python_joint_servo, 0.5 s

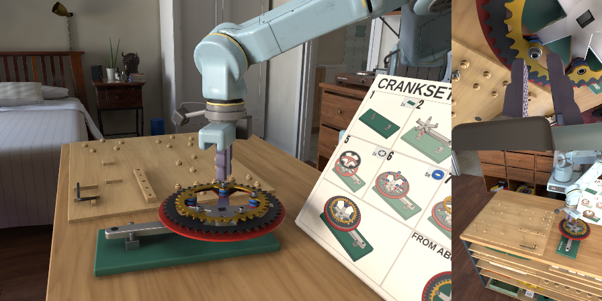R joints -50 65 -65 95 43 77 161, 597 127 934, -1 1 -100, 61 79 1, 18. Torso joints 580. Base. Camera 822 714 1156, -34 -89 -29, -93 35 1
arm.servo_j([-0.866, 1.133, -1.126, 1.657, 0.755, 1.350, 2.819])
arm.gripper.move(0.018)
torso.move(0.580)
base.move(0.000, 0.000, 0.000)

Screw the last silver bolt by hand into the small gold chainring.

arm.servo_j([-0.739, 0.983, -0.918, 1.714, 0.639, 1.132, 2.174])
torso.move(0.579)
